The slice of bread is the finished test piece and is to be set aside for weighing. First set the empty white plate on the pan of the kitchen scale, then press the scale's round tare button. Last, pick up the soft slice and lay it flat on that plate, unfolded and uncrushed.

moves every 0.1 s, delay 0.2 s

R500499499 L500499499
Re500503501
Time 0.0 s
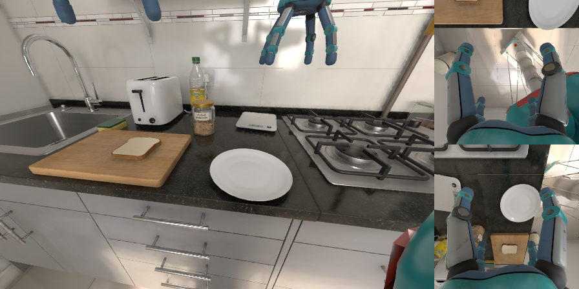C529 R538499339500600500420499440126t500427623i572500623m500572623r428500623e607460324 L468488290500600500580500560126t500573623i573500623m500427623r427500623e413444244

Re499510503
Re499515504
Re497518505
R501499500t500502500i499500500m500499500r501500500e496519505
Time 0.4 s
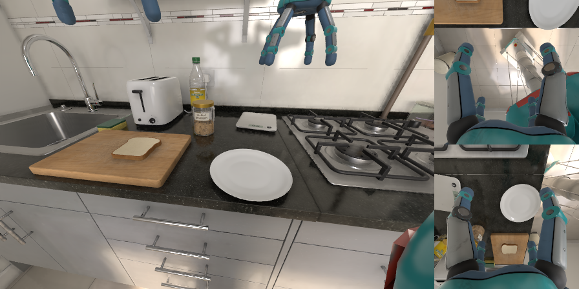C529 R538500339500600500420499440126t500427623i572500623m500572623r428500623e606464325 L468488290500600500580500560126t500573623i573500623m500427623r427500623e413444244

R502501499501496502500t500510500i490500500m500490500r510500500
R504503497501489504500t500512500i488500500m500488500r512500500
R505505496502485505500t500511500i489500500m500489500r511500500
R505507496503483506500t500508499i490500499m500490499r510500499
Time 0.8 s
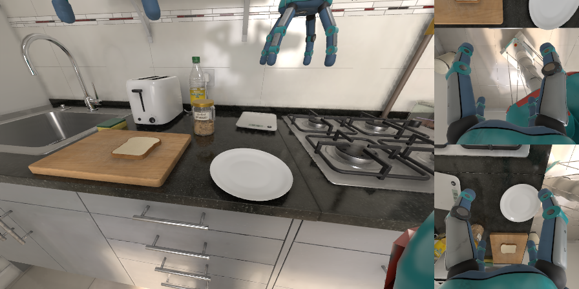C529 R538500339497600500425498434115t500436624i564500624m500564624r436500624e608468325 L468488290500600500580500560126t500573623i573500623m500427623r427500623e413444243

R506508497503482506500t500506500i489500500m500489500r511500500
R506507498503482506500t500505500i489500500m500489500r511500500
R506507498504483506500t500505500i488500500m500488500r512500500
R506507498504483505500t500506500i489500500m500489500r511500500e516493483
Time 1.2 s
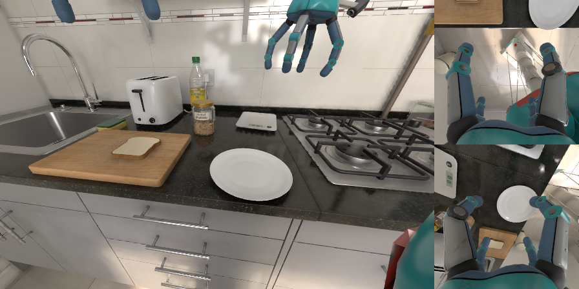C529 R540504338486599503447495415092t500445623i551500623m500551623r449500623e615464318 L468488290500600500580500560126t500573623i573500623m500427623r427500623e413444243

R506507498504483505500t500507500i489500500m500489500r511500500e513511489
R507508499505483505500t500508500i488500500m500488500r512500500e512527492 L501499500
R507509499506484505500t500509500i488500500m500488500r512500500
R507508498506484505500t500509500i488500500m500488500r512500500
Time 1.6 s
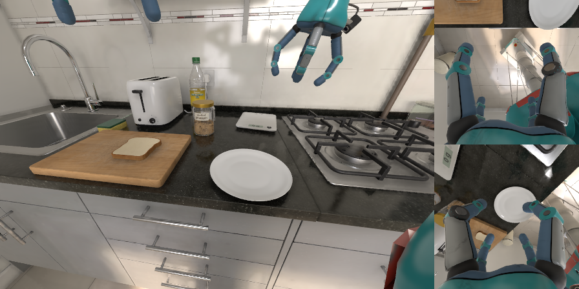C529 R542508337479598505468498405074t500452623i540500623m500540623r460500623e621467312 L468488290500600500580500560126t500573623i573500623m500427623r427500623e413444244

R506508498506483505500t500512500i487500500m500487500r513500500
R506508498506483505500t500512500i487500500m500487500r513500500
R506508498507484504500t500512500i487500500m500487500r513500500
R506508498507484504500t500513500i494500500m500494500r506500500
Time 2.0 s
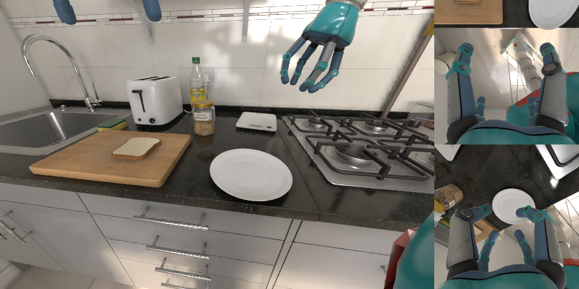C529 R544511337470595507493505400048t500465623i526500624m500526624r474500624e625481308 L468488290500600500580500560126t500573623i573500623m500427623r427500623e413444244

R506508498508484504500t500513499i494500499m500494499r506500499
R506508498508484505500t500508500
R506508498508484504500t500508496i483500492m500483492r517500492
R506508498509484504500t500504500i499500500m500499500r501500500
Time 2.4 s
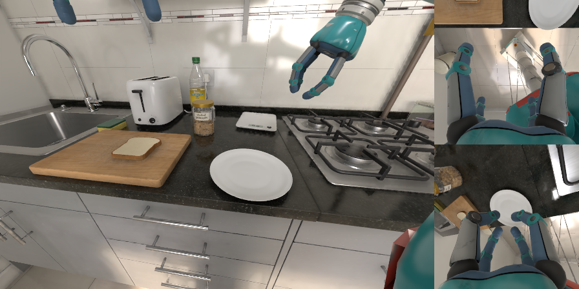C529 R547515336460591510519518403024t500480623i517500623m500517623r483500623e628492302 L468488290500600500580500560126t500573623i573500623m500427623r427500623e413444244

R505508497509484504500t500508497i490500495m500490495r510500495
R505508497509484504500t500497502i507500503m500507503r493500503
R505508497510485504500t500501500i499500500m500499500r501500500
R505507497510485504500t500498502i507500503m500507503r493500503
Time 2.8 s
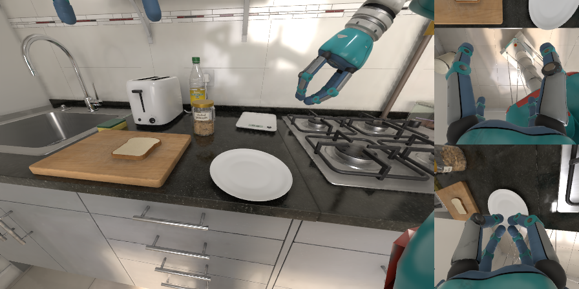C529 R548519336453588511537531412011t500485621i510500620m500510620r490500620e630501294 L468488290500600500580500560126t500573623i573500623m500427623r427500623e413444244

R505508496510485503500i504500502m500504502r496500502
R505508496511485504500
R505508496512485504500
R505508495512486503500
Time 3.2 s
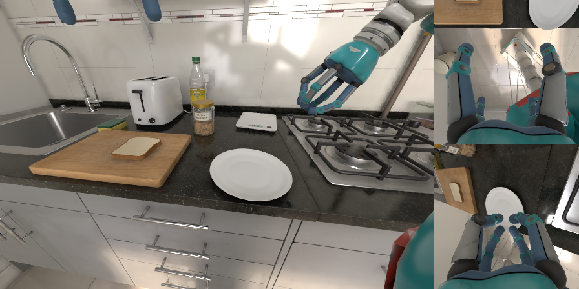C529 R550522335445583513552546428019t500483623i516500623m500516623r484500623e630508286 L468488290500600500580500560126t500573623i573500623m500427623r427500623e413444244

R504507495512486503500
R504507495512486503500
R504508495512486503500
R504508494512487503500
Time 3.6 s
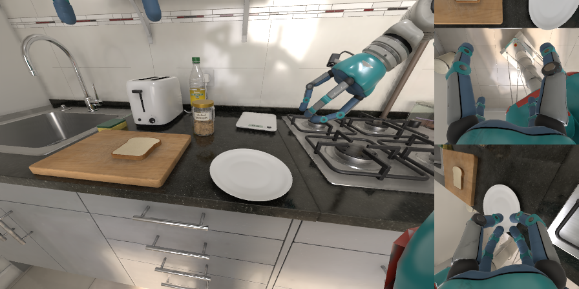C529 R552526333438577516562560450020t500483623i516500623m500516623r484500623e630515277 L468488290500600500580500560126t500573623i573500623m500427623r427500623e413444244

R504507493513487503500
R503507492514487503500
R503507492514487503500
R503507492514488503500
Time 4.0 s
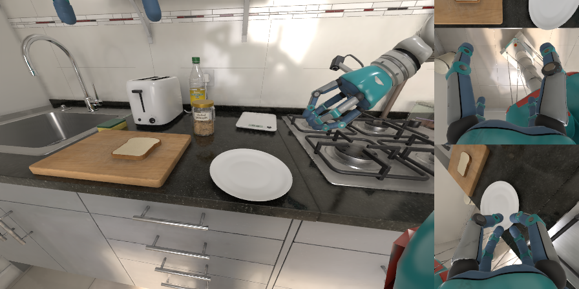C529 R553529330431571517566571476020t500483623i516500623m500516623r484500623e629520267 L468488290500600500580500560126t500573623i573500623m500427623r427500623e413444244

R503507492514488503500
R503507491514488503500
R503507490515489503500
R502507490515489503500
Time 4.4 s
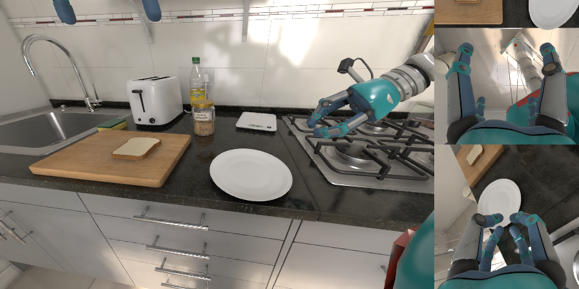C529 R554533327424563519564576506020t500483623i516500623m500516623r484500623e627524258 L468488290500600500580500560126t500573623i573500623m500427623r427500623e413444244

R502507490515489503500
R502507490515489502500
R502507490516490502500e487510479
R502509490516491502500
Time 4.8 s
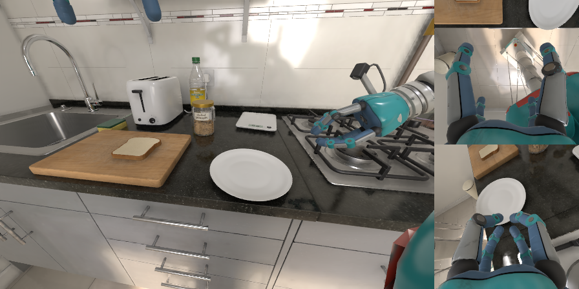C529 R555535323419556520559575530020t500483623i516500623m500516623r484500623e623527248 L468488290500600500580500560126t500573623i573500623m500427623r427500623e413444244

R501513490516491502500
R500517490516491503500
R498522492512493502500
R495528494507496501500
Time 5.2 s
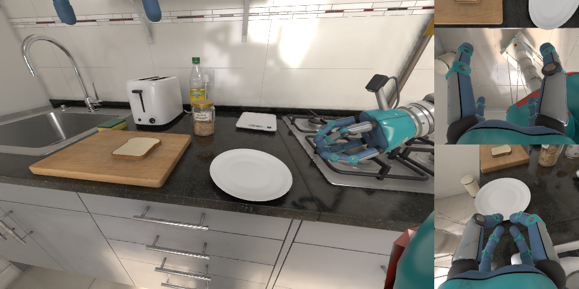C529 R555541319415548522551567554020t500483623i516500623m500516623r484500623e617532239 L468488290500600500580500560126t500573623i573500623m500427623r427500623e413444244

R494526496504498500500
R495519498
R498511499
hold
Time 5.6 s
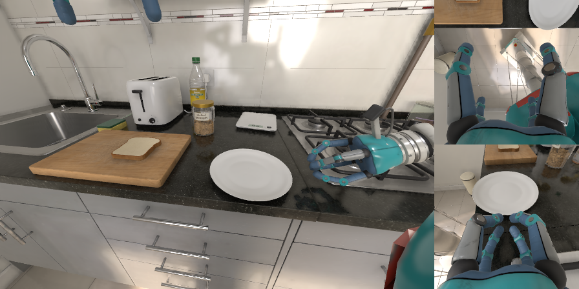C529 R553552318414545522548563561020t500483623i516500623m500516623r484500623e611535235 L468488290500600500580500560126t500573623i573500623m500427623r427500623e413444244

R500500500
hold
hold
hold
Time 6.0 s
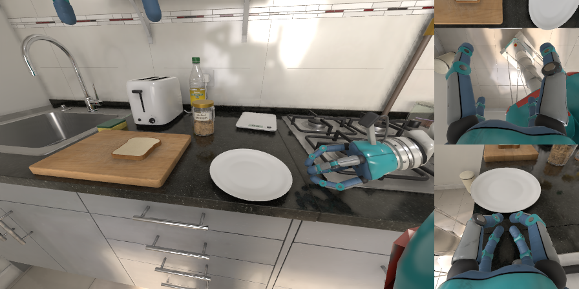C529 R553553318414545522548563561020t500483623i516500623m500516623r484500623e611535235 L468488290500600500580500560126t500573623i573500623m500427623r427500623e413444244

hold
hold
R500498499
hold
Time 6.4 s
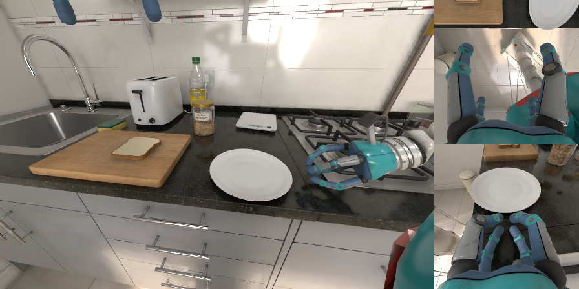C529 R553553318414545522548563561020t500483623i516500623m500516623r484500623e611535235 L468488290500600500580500560126t500573623i573500623m500427623r427500623e413444244

R501498499
hold
hold
R492504500
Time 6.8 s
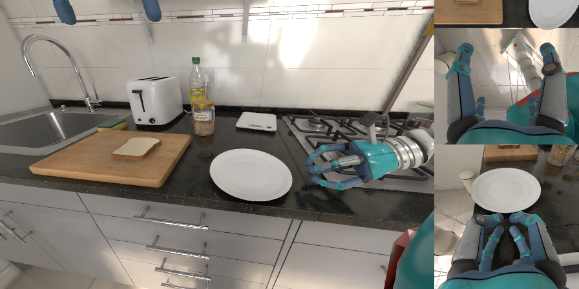C529 R553553318414545522548563561020t500483623i516500623m500516623r484500623e611535235 L468488290500600500580500560126t500573623i573500623m500427623r427500623e413444244

R484509501
R480510502
R480508503
R481504503
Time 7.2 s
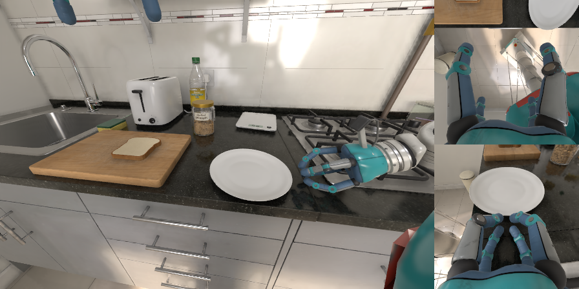C529 R547556318414545522548563561020t500483623i516500623m500516623r484500623e608537235 L468488290500600500580500560126t500573623i573500623m500427623r427500623e413444244

R482501504
R481499505
R478499505
R476499506e487511511
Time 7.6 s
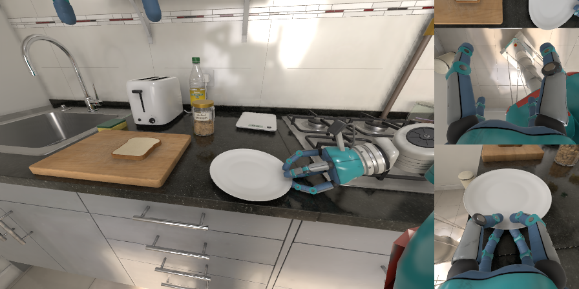C529 R540557320414545522548563561020t500483623i516500623m500516623r483500623e605540239 L468488290500600500580500560126t500573623i573500623m500427623r427500623e413444244

R475498506e485511512
R474498506
R474499506
R474499506
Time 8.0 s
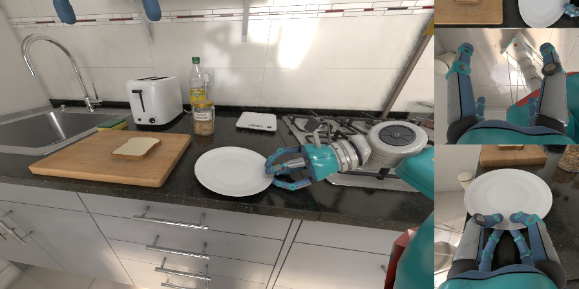C529 R529557322414545522548563561020t500483623i516500623m500517623r483500623e599544243 L468488290500600500580500560126t500573623i573500623m500427623r427500623e413444244

R474499506
R475499506
R476498506
R480498505
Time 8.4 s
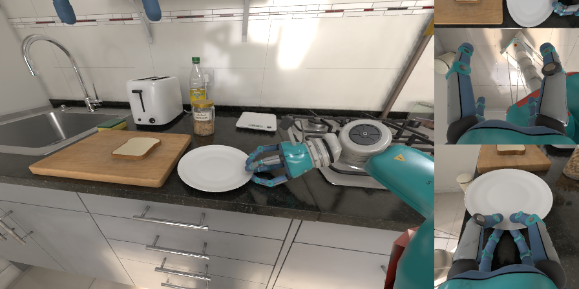C529 R518557325413545522548563561020t500483623i516500623m500517623r483500623e593548249 L468488290500600500580500560126t500573623i573500623m500427623r427500623e413444244

R483498504500499500500
R486498503
R488498502e488504505
R489497502
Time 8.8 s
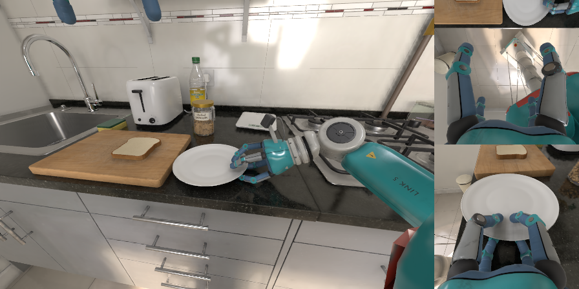C529 R511557327413545521548563561021t500483623i516500623m500518624r483500623e589550253 L468488290500600500580500560126t500573623i573500623m500427623r427500623e413444244

R490497502
R494498501m500498499
hold
Rm500497499
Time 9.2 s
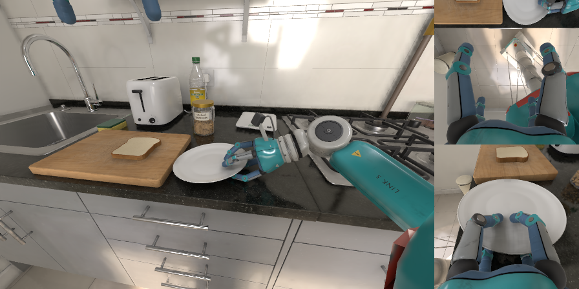C529 R507557328413545521548563561022t500483623i516500623m500518624r483500623e585551255 L468488290500600500580500560126t500573623i573500623m500427623r427500623e413444244

Rt500504500i496500500m500498499r505500500
Rt500505500i495500500
Rt500505500i495500500m500499500r501500500
Rt500505500i495500500m500499500
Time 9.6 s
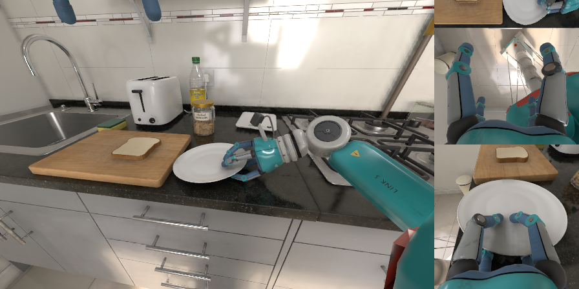C529 R507557328413545521548563561018t500487623i513500623m500518623r485500624e585551255 L468488290500600500580500560126t500573623i573500623m500427623r427500623e413444244

Rt500505500i495500500r499500499
Rt500505500i495500500
Rt500505500i494500500
Rt500505500i494500500
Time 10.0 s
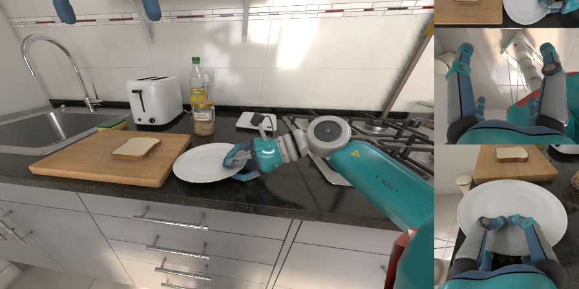C529 R507557328413545521548563561014t500491623i509500624m500519624r484500623e585551255 L468488290500600500580500560126t500573623i573500623m500427623r427500623e413444244

Rt500506497i491500495m500490496r509500496
Rt500517487i475500480m500473484r526500484
Rt500522482i469500472m500467477r532500477
Rt500521484m500469479r529500479
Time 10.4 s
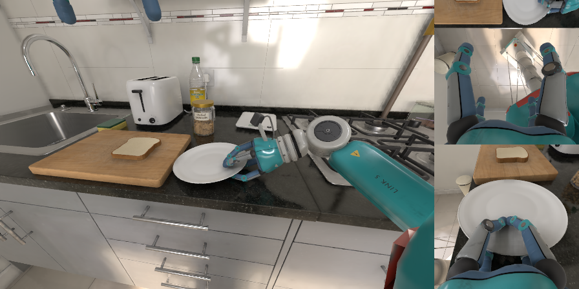C529 R507556328413545521548563561009t500494623i507500624m500517623r486500623e585551255 L468488290500600500580500560126t500573623i573500623m500427623r427500623e413444244

Rt500520485m500471480r528500480
R500500500
hold
hold
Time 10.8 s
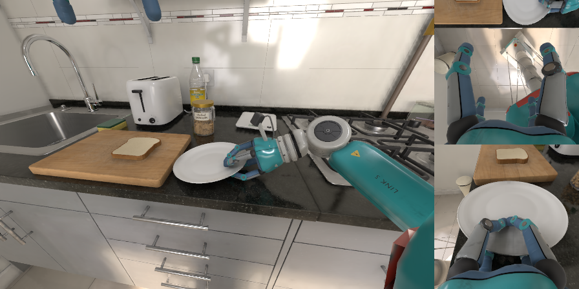C529 R507556328413544522548563561007t500495622i507500623m500515622r487500622e585551255 L468488290500600500580500560126t500573623i573500623m500427623r427500623e413444244

R504496498500500503500
R509492497501500507500
R509488498503500512500
R506484498504500515500
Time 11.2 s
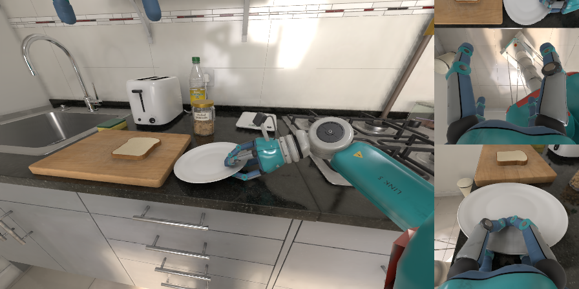C529 R508555327411540522544565562006t500495622i506500623m500514622r487500622e587551252 L468488290500600500580500560126t500573623i573500623m500427623r427500623e413444244

R504478499504501515500i471500475m501473482r527500481
R503475499504501513500t500523481i468500470m501470478r530500477
R502476499503500510500t500522483i470500473m501472480r528499479
R501480499502500507500t500524480i467500468m501469476r531499475
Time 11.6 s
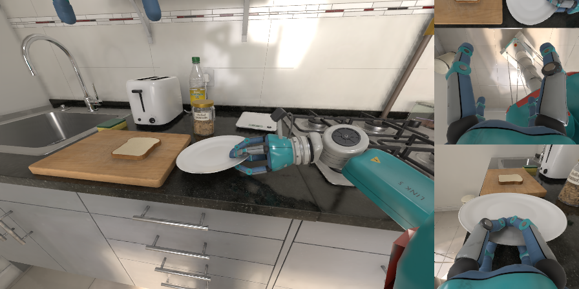C529 R510547327405520524531569565006t500494622i506500623m500514622r487500622e587550248 L468488290500600500580500560126t500573623i573500623m500427623r427500623e413444244

R500488499t500526477i464500463m501466472r534499471
Rt500527476i463500460m501465470r535499469
Rr535499469
Rr535499469
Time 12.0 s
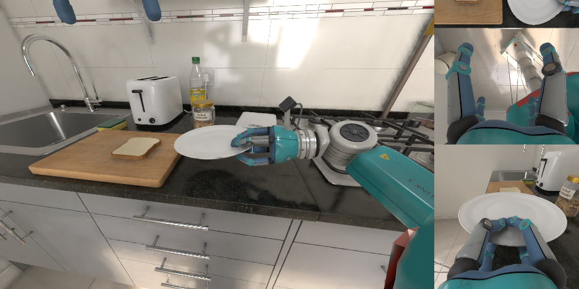C529 R511542327404514524527570566006t500495622i506500623m500514622r487500622e587550248 L468488290500600500580500560126t500573623i573500623m500427623r427500623e413444244

R502498501
R507497507501502501500
R514496516501506501500
R523494525500509501500e501500505
R528493530500511500500i463499459m501465471r535499469e502500508
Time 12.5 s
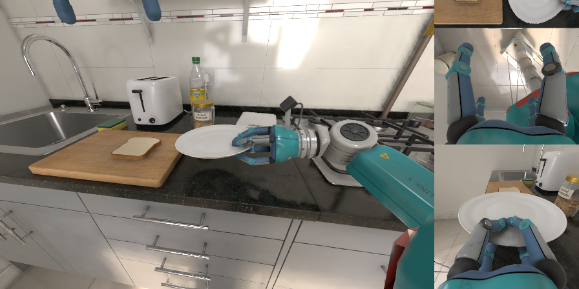C529 R513542329405514526528570566006t500494622i506500623m500514622r488500622e587550249 L468488290500600500580500560126t500573623i573500623m500427623r427500623e413444244

R531493534500513500500i463499459m501465471r535499469e504500510
R532494535500513501500i463499459m501465471r535499469e504500512
R531494535500513501500i463499459r535498470e502500514
R529494536501512500500i463499458m501465471r535498469e501500516
